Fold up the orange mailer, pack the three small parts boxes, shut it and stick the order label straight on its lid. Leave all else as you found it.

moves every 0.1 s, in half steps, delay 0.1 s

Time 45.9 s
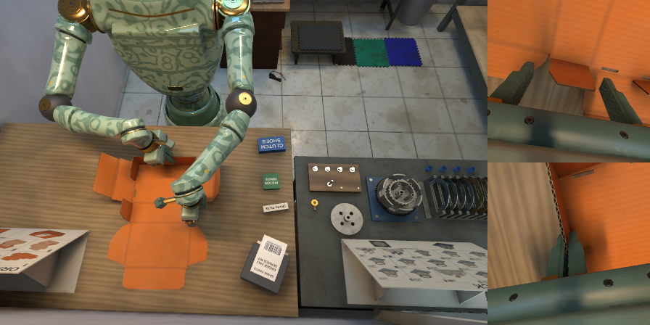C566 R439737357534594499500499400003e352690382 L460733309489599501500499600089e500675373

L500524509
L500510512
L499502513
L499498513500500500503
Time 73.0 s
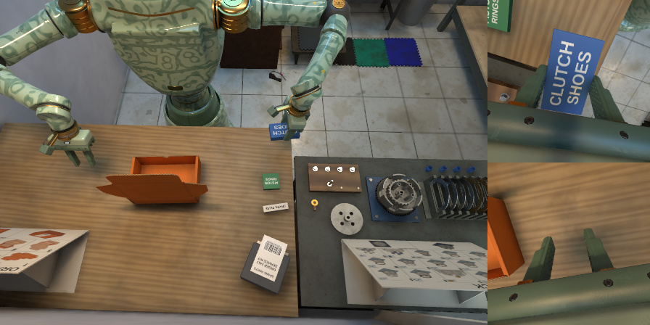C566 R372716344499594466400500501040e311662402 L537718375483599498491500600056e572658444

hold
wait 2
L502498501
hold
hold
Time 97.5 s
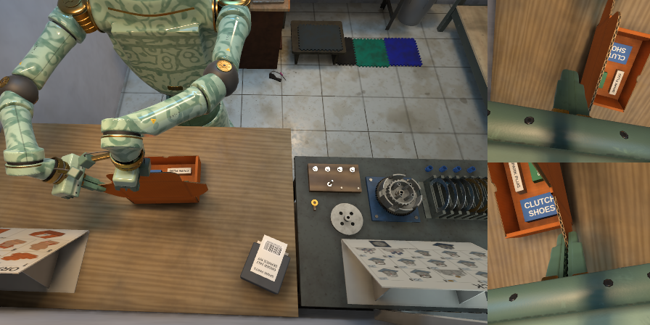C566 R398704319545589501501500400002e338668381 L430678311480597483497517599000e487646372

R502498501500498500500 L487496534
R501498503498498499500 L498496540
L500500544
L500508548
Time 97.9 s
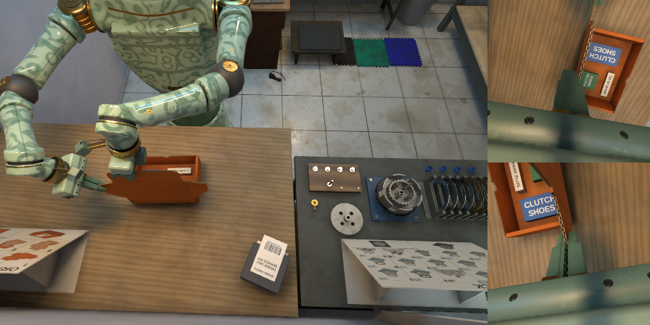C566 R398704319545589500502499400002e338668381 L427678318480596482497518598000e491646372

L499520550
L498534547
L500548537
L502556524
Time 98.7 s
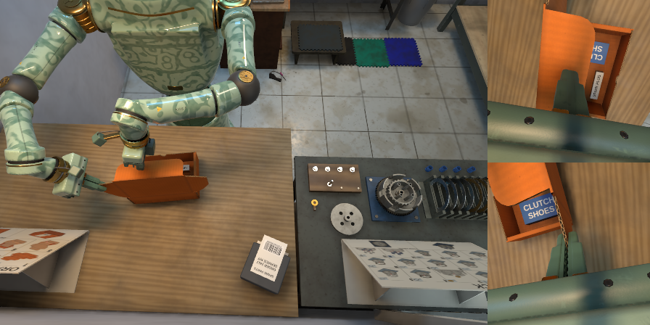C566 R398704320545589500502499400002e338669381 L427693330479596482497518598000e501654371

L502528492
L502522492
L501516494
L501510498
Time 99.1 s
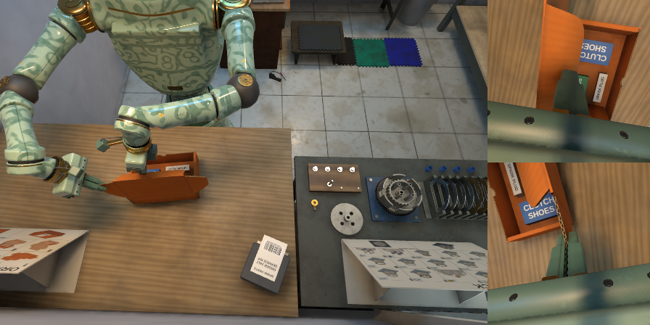C566 R398704319545589500502499400002e338669381 L427697328480596482497518598000e501657371

L500494504
L504478509
L525456509
L549440503
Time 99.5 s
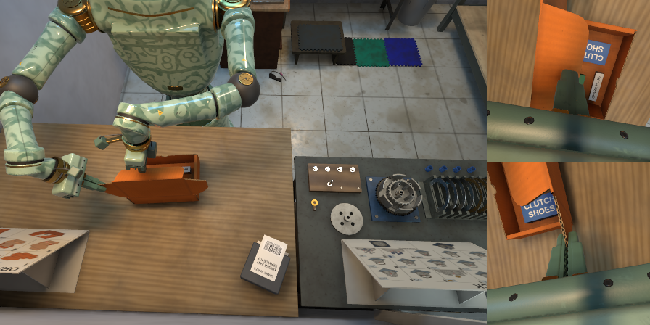C566 R398704319545589500502499400002e338669381 L428694330480596483497517598000e502656371

L565430486
L571430472
L587452476
L602480487502500504513
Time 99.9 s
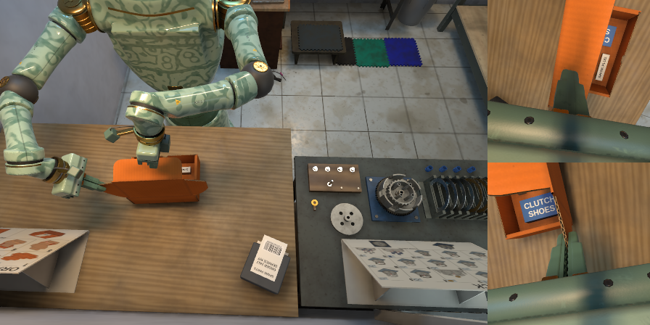C566 R398704319545589500502499400002e338669381 L442679326480596482497518598000e510648373

L604500488508502514500
R502498501 L601510484513502521512
L600514478517502526500
L592520479519502527515
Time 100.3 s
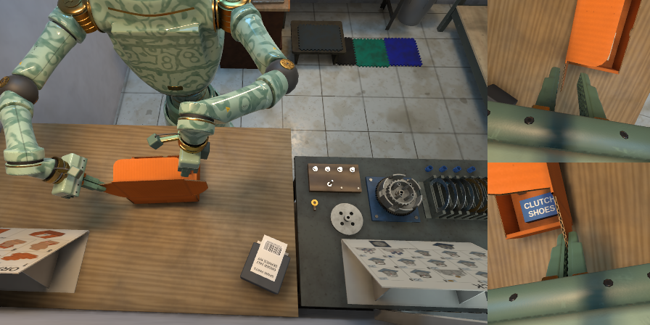C566 R398704319545589500502499400002e338669381 L465680323468594489497510599025e527652378

L557546484514502520500
L522568490507502511500
L505550496503500506500
L500516500
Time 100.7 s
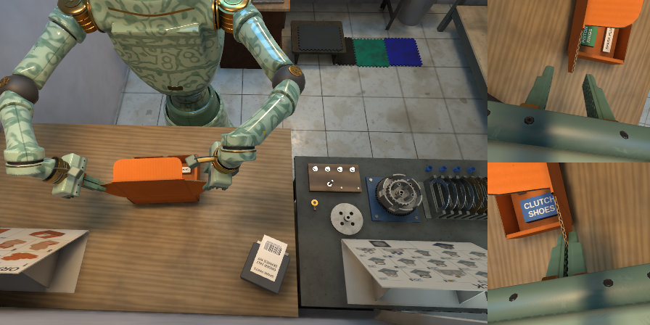C566 R398704319545589500502499400002e338669381 L476691319455589499498500600040e533661381

hold
hold
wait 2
R502496501
hold
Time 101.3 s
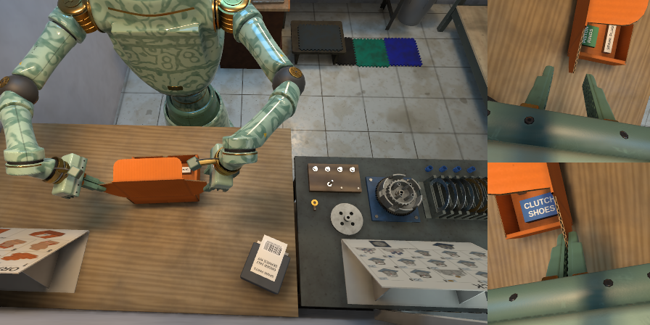C566 R398704319545589500502499400002e338669381 L476691319455589498497500600040e533662382

hold
hold
L492514507500498500500
L485528510498494499496
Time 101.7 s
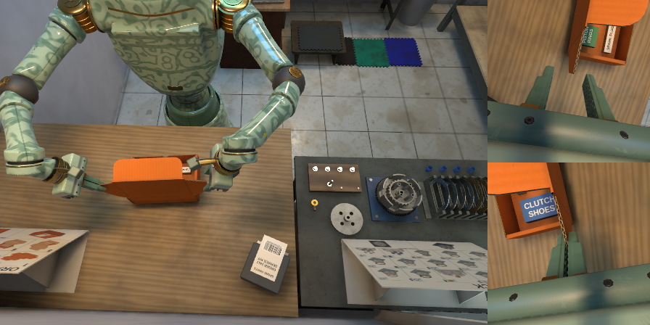C566 R398704319545589500502499400002e338668381 L476692319455589498497501600040e533662382

L485532510497494501500
L483532509497496501494
L483532506
L485530503500498500479
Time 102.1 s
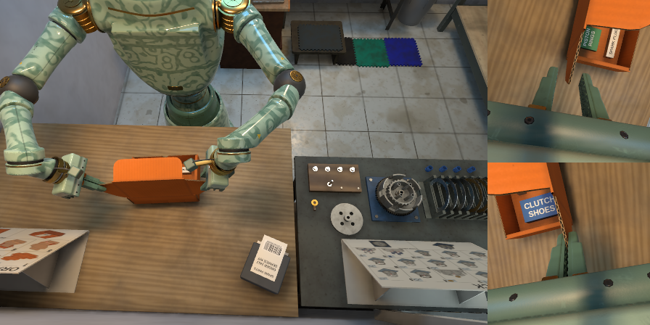C566 R398704319545589500502499400002e338668381 L472699321455589495493502600030e535667383

L490518501
L496504502500500500492
hold
L501498503500498500500
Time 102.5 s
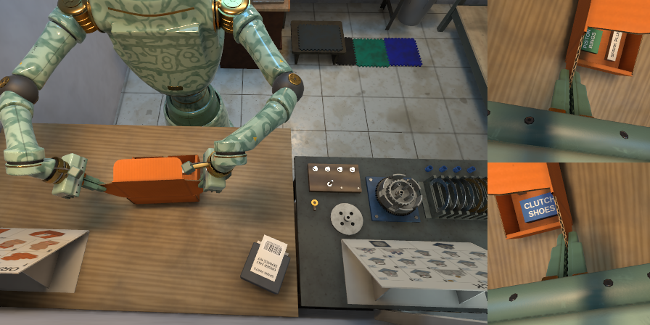C566 R398704319545589500502499400002e338668381 L470703321455589495493502600002e534669383

R500498504500508500500 L501498503502490501500
R502498508500522500500 L499498506502478501500
R504498518500548500500 L495498518502452501500
R508498530500574500500 L490498529502426501500
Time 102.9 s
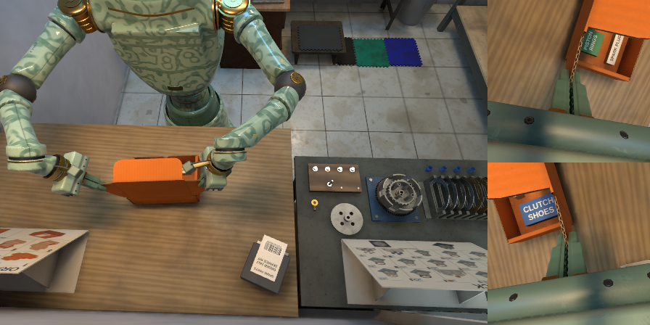C566 R398704320545589494489499401002e336669382 L470703322456589490479501598002e535669384

R513498537500590500500 L482498536500410500500
R519500539498596499500 L477500537498404499500
R525502533497594498500 L472502533497406501500
R527502529495590497500 L469502526495410501500
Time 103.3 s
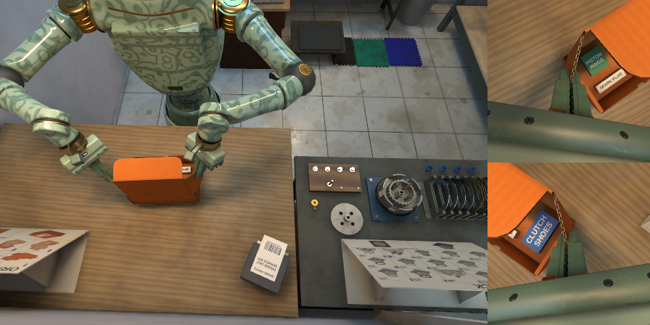C566 R402704328531588464427498431002e326667389 L466703329473588462421502562002e542666388

R531504527490586497500 L467504522491414504500
R530508524487578495500 L468508521485420505500
R523512525479558493500 L475512523476440505500
R515518527469536494500 L482516527468464505500
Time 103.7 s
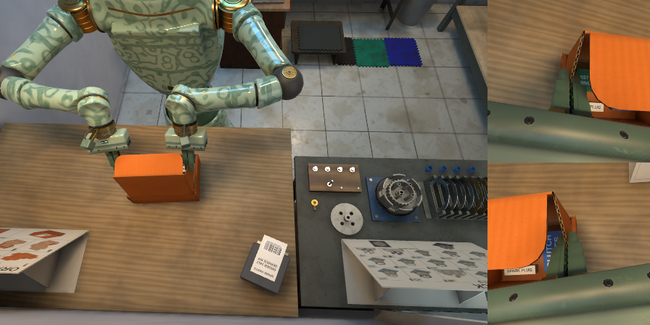C566 R408705333506582444401499488002e333662383 L460704334500583444400501501002e532660380

R506528531458518497500 L489526531456484500500
R502536533448506498500 L495534534446496497500
R499544534444500501500e505574512 L496542535445500496500
R498546531446500502500e510578515 L496544532445502496500e480610514
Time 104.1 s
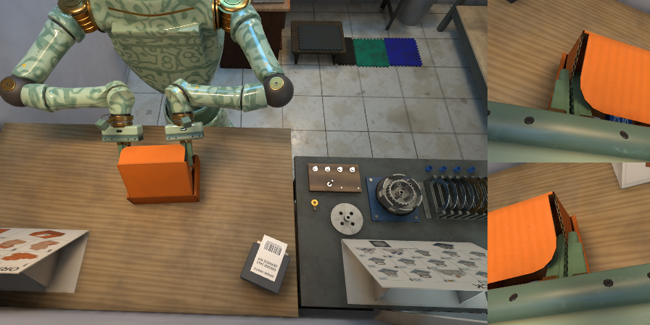C566 R409711340501557418400503501002e336670383 L458710340507557418401497489002e526666378

R500546525449500501500e514574515 L495542525449502496500e488626530
R502540517458500501500e514568520 L496538519456500496500e491604536
R500530512469500503500e510558522 L497528514467500497500e492568530
R501522510478500502500e506542517 L496520511477502496514e494542519
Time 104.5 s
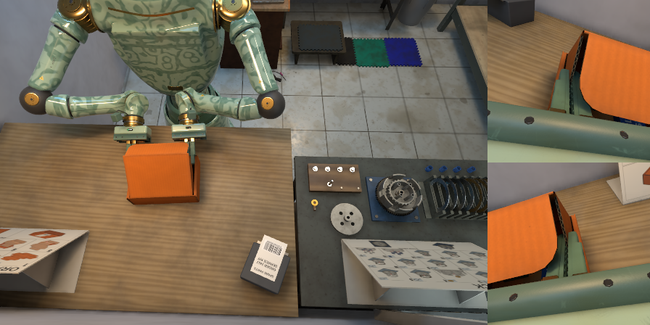C566 R409720344502523403400505499002e338686387 L458719345508524403401495491002e523689383

R499514506488498505500e502520508 L497510505489502496500e499522511
R497506501496496507500 L501504503496502495510e503510506
R497502501501498505500 L502498508499504495500e508504507
R499502502502500504500 L504498518501506494500
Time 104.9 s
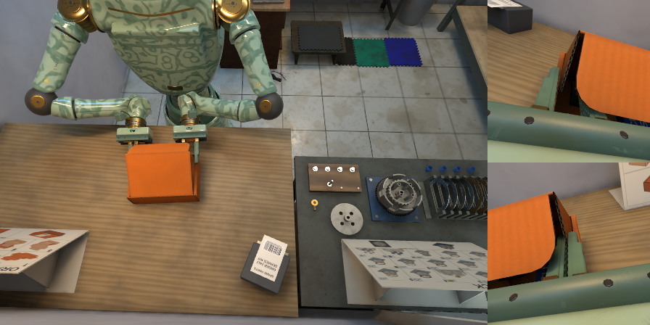C566 R408722345504515401400503497002e338691389 L457721346507516401400497493027e522695386

L501496531500504496500e510524519
L501492542501500498500e509544533
L538484535520500497500e549518539
L579476519544502495503
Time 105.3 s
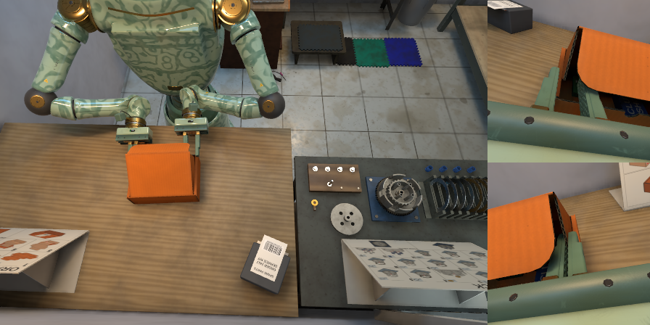C566 R408722345504515401400502496002e338691389 L459720353505519402400500495027e524700391

L573462500558506491500
L543446485563510485500
L517438482563518478506
L495442488561536473500
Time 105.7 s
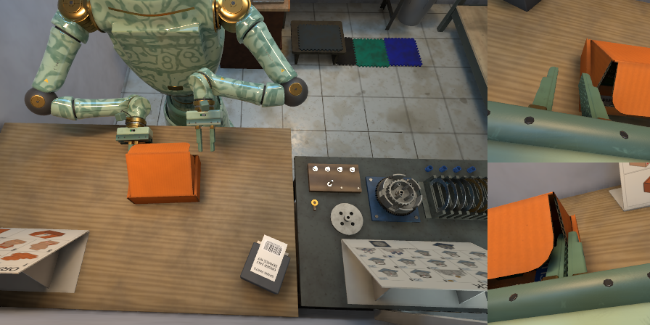C566 R408722346504515401400501496002e338691389 L472710353503558419401510503036e541687394

L475448491556552470506
L463452493552562470500
L456458496547568469507e457450462
L455460498546570468500e446458458
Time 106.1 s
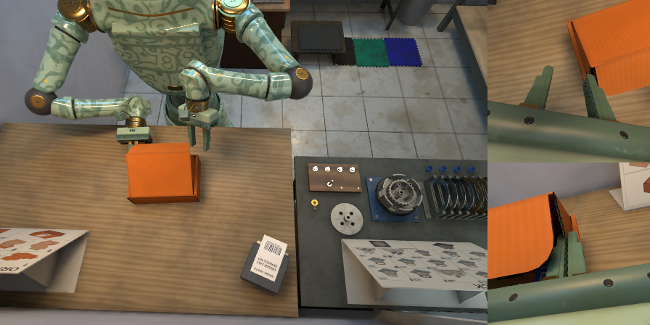C566 R408722346504515401400501496002e338691389 L466700351494587450416522549049e541669387

L449468496544570472506e431462456
L425486494537572480500e413486455
L403504493531574490506
L389518492527574497500
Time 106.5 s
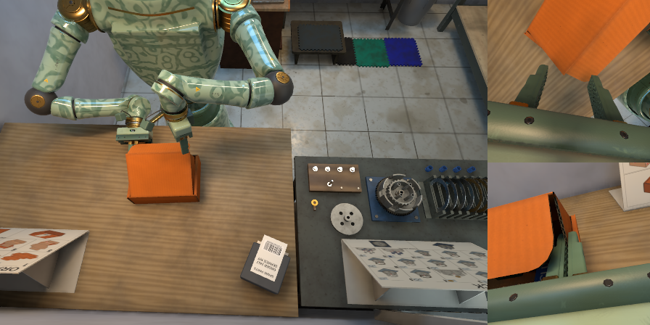C566 R408722346504515401400501496002e338691389 L451695350493598484459512591061e525662377

L398522493521564500500
L442514497508534502500
L484504500501508503500
hold
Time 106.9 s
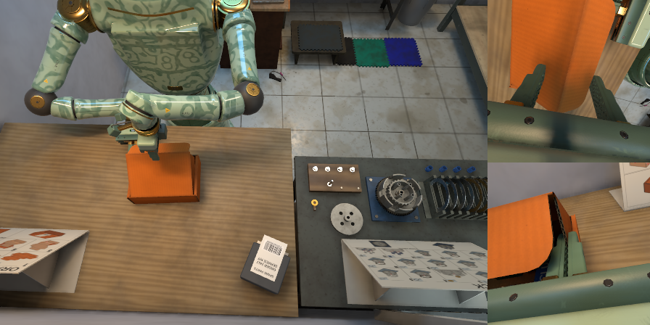C566 R408722346504515401400501496002e338691389 L434698349490600500495500600061e505666372

hold
hold
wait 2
L503500499
hold
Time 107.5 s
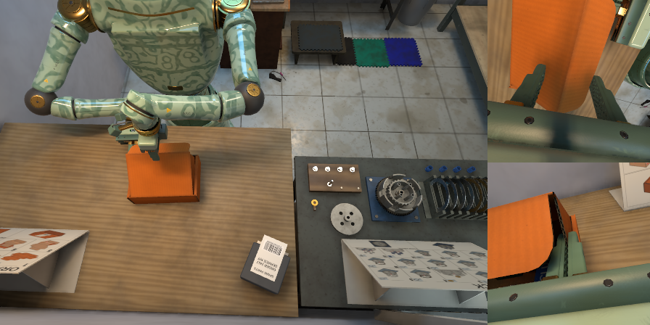C566 R408722346504515401400501496002e338691389 L435698349490599500495500600061e505667372

hold
L501520503e498524503
L501542503
L501544503
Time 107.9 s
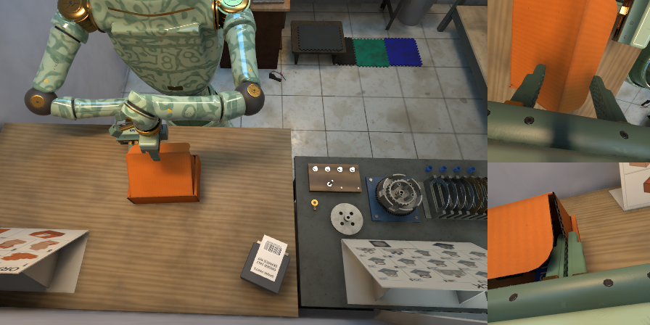C566 R408722346504515401400501496002e338691389 L435700349490599500495500600061e505669372

L501534503
L499524502
L500514500
L500506500
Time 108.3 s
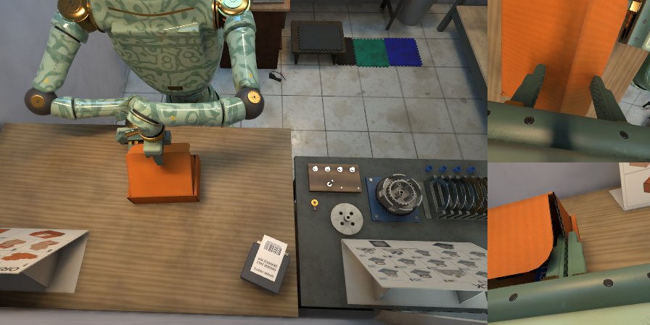C566 R408722346504515401400501496002e338691389 L435708349490599500495500600061e505675374

R500502500502500501514
R502502501501500498500
R502500501501500498518
R500498509
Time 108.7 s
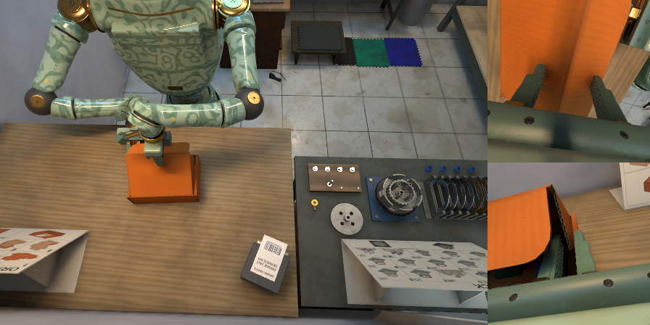C566 R408722346504516401400502496016e338691389 L435709349490599500495500600061e505676374

R498496520500498504500
R496494535
R488492541503498502500
R451490521522496506500
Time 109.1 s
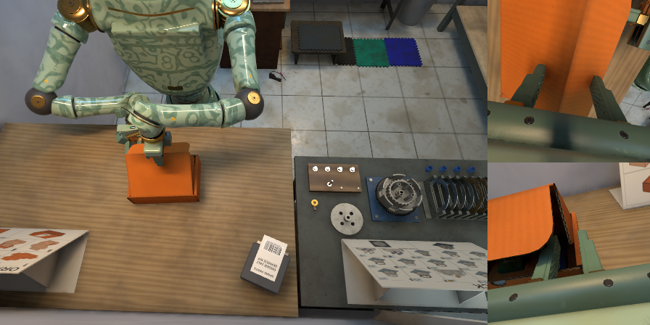C566 R408722350505516401400500495026e337693390 L435709349490599500495500600061e505676374

R417488488542494515497
R424482448557490525500e422348504
R447476419564482537500e456334496
R465470411563472538500 L502500501500498500500
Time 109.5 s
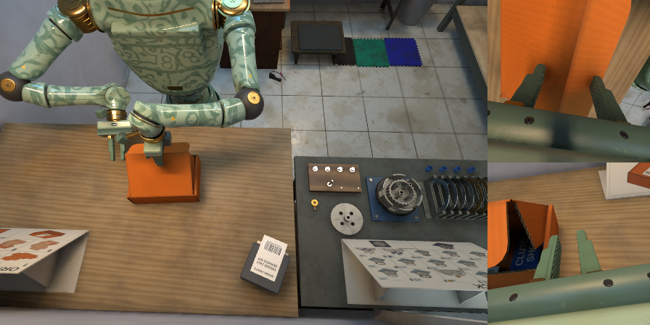C566 R395719347507543410401491488023e322673393 L435709349490599499495500600061e505676374

R474470416558462535500
R488480436544448527500 L501500503500500500500
R501492457530436520503e506452501
R503502467523432516500e512468495
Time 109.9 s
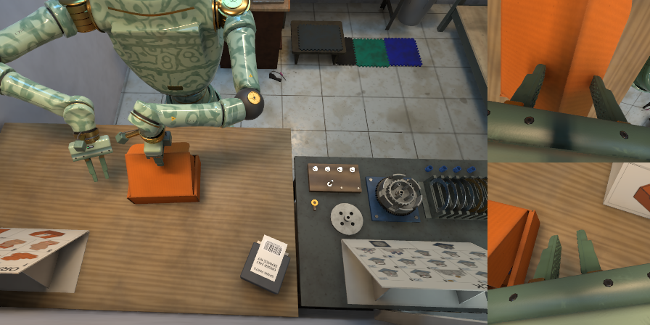C566 R389715329512578438415476454023e320649393 L435709349490599499494500600061e505676374

R503502467522432515500e516488488
R500502468522430515500e522518478 L500500500
R500506468525424517500e536536465
R498508467527418518504e560538451
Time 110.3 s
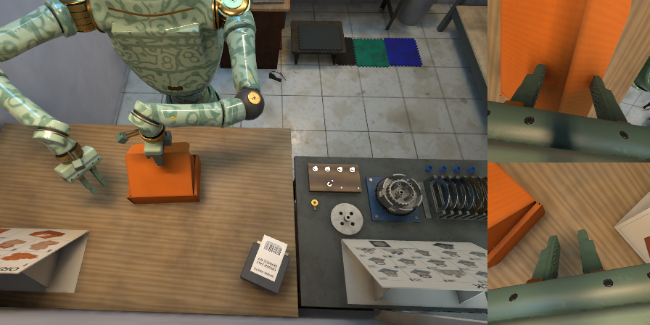C566 R389715322527589463452479415026e324646391 L435709349490599499494500600061e505676374

R500506468526418515500e586532441
R504506468520416514508e604530442
R517512475504414509500e596530456
R527520481488414505509
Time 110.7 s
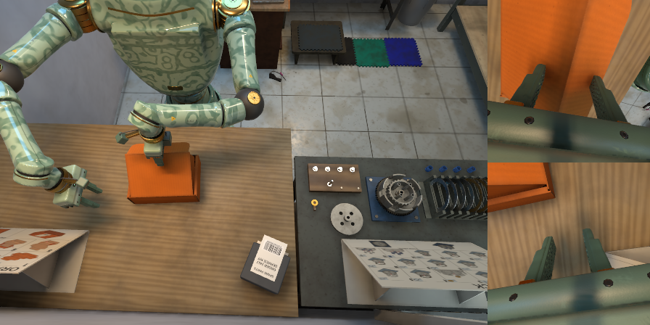C566 R389717314528596500515495401038e342654379 L435709349490599499494500600061e505676374

R534524485479416500500
R538528485476418498509
R540528486477418496500
R545528489477418496518
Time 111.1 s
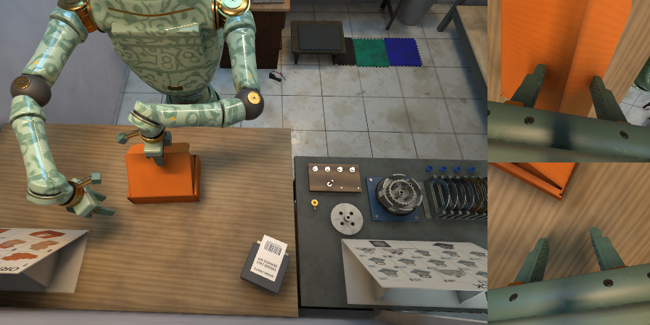C566 R396722310526596507572485432056e356661374 L435709349490599499494500600061e505676374

R565532498477424496500
R585534512479432497522
R600534522483446497500e547514499
R594528526488460498500
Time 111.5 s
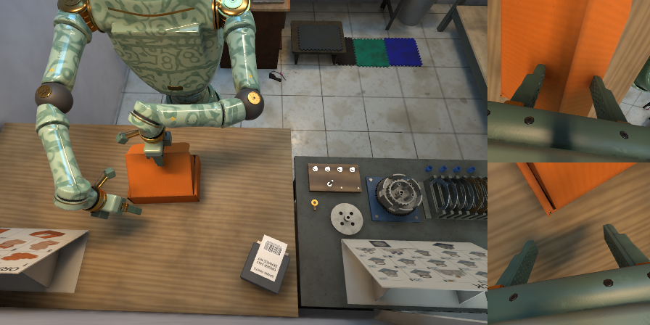C566 R411729310526596507596475485096e369668373 L435709349490599499494500600061e505676374

R554514515494480499500
hold
hold
R499498502
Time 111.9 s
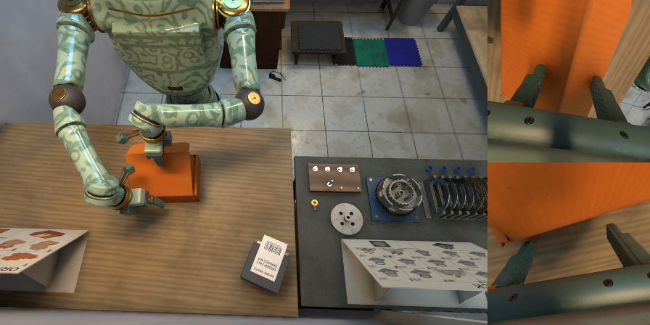C566 R423733313526596507596474505096e375669373 L435709349490599499494500600061e505676374

hold
hold
L500500504
hold
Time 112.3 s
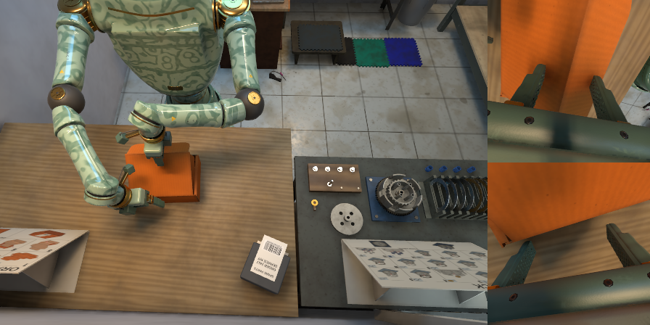C566 R423733313526596507596474504096e375669373 L435709349490599499494500600061e505676374

hold
R508504509498502499500 L502502497491502500500
R515508518498504499500 L503506490480504498495
R511506518 L503512486475502500500
